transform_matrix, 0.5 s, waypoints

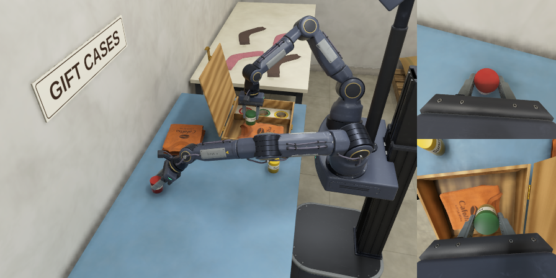R 490 -67 144, 0 0 -100, 100 0 0, 50. L 821 355 45, 69 15 -70, 21 -98 0, 49. Base. Camera 276 1348 1113, 23 -76 -61, -97 -26 -5
right matrix: 0.004 1.000 0.002 0.490 1.000 -0.004 0.002 -0.067 0.002 0.002 -1.000 0.144; gripper: 0.050
left matrix: 0.689 0.210 0.694 0.821 0.149 -0.978 0.148 0.355 0.709 0.002 -0.705 0.045; gripper: 0.049
base: 0.000 0.000 0.000

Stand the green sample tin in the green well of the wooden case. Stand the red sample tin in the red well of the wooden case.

right matrix: 0.005 1.000 0.000 0.460 1.000 -0.005 0.000 -0.239 0.000 0.000 -1.000 0.117; gripper: 0.045
left matrix: 0.689 0.210 0.694 0.821 0.149 -0.978 0.148 0.355 0.709 0.001 -0.705 0.044; gripper: 0.045
